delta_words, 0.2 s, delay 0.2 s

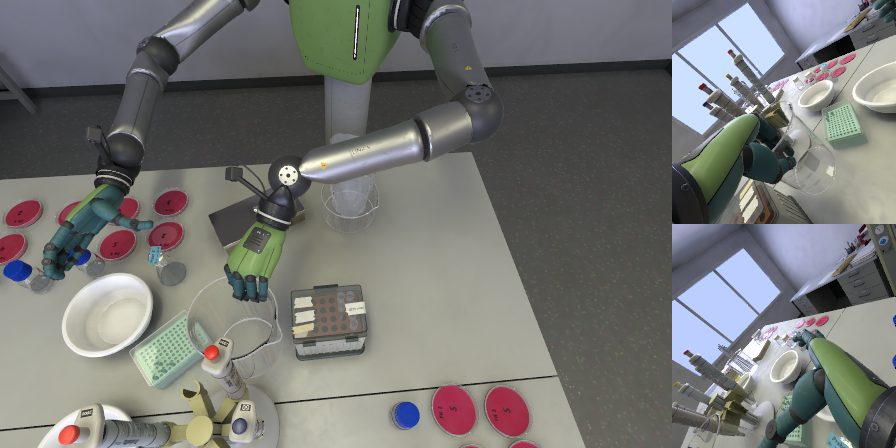R -398 555 272, 56 18 -81, -82 -1 -57, 96, tips 15 -36 106, 21 130 107, 4 131 108, -13 131 104, -30 123 85. L -157 605 227, -15 94 -32, 41 35 84, 0, tips 18 -36 124, 21 -51 126, 5 -48 122, -13 -47 122, -26 -53 109. Camera 783, 1 86 52, 100 -1 0

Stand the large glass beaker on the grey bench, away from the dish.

R right 0t499500501i500500500m500500500r500500500l499501498 L left 6 up 35 away 10 tipaway 0t499471487i498520491m500503498r501505497l497502500
